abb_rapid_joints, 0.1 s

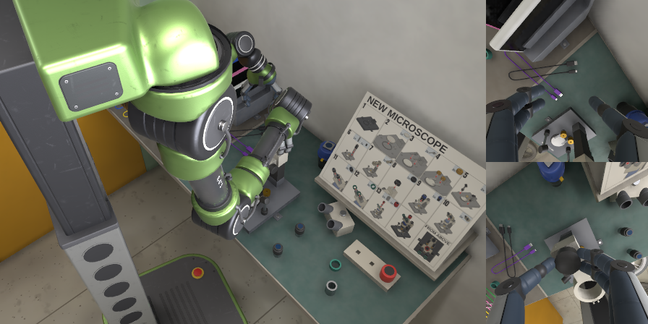R joints -34 6 92 30 -70 129, 449 86 929, 2 1 -100, -15 -99 -1, 31, tips 0 -25 145, 12 23 146, -12 24 146. L joints 17 -1 95 32 -69 126, 502 297 895, 0 0 -100, 85 -53 0, 66, tips 0 42 145, 12 -41 147, -12 -41 147. Torso joints 764. Base. Camera -59 -692 1991, 28 56 -78, 89 -45 0
T_ROB_R: MoveAbsJ [-33.7,6.2,92.4,30.1,-70.4,128.7], vmax, fine, tool0;
T_ROB_R: g_MoveTo 31.3;
T_ROB_R: Set_thumb [0.0,-24.9,144.7];
T_ROB_R: Set_index [11.5,22.9,146.3];
T_ROB_R: Set_middle [-11.5,24.0,146.3];
T_ROB_L: MoveAbsJ [17.4,-0.6,95.0,31.7,-69.1,125.8], vmax, fine, tool0;
T_ROB_L: g_MoveTo 65.6;
T_ROB_L: Set_thumb [0.0,41.8,145.4];
T_ROB_L: Set_index [11.5,-41.2,146.5];
T_ROB_L: Set_middle [-11.5,-40.6,147.0];
Set_torso [764.4];
Set_base [0.0,0.0,0.0];

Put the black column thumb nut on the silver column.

T_ROB_R: MoveAbsJ [-33.5,6.2,92.4,30.2,-70.4,128.4], vmax, fine, tool0;
T_ROB_R: g_MoveTo 16.4;
T_ROB_R: Set_thumb [0.0,-11.5,140.7];
T_ROB_R: Set_index [11.5,11.9,142.9];
T_ROB_R: Set_middle [-11.5,12.2,142.9];
T_ROB_L: MoveAbsJ [17.4,-0.5,94.9,31.6,-69.1,125.8], vmax, fine, tool0;
T_ROB_L: g_MoveTo 66.0;
T_ROB_L: Set_thumb [0.0,42.0,145.4];
T_ROB_L: Set_index [11.5,-41.9,146.5];
T_ROB_L: Set_middle [-11.5,-40.9,147.0];
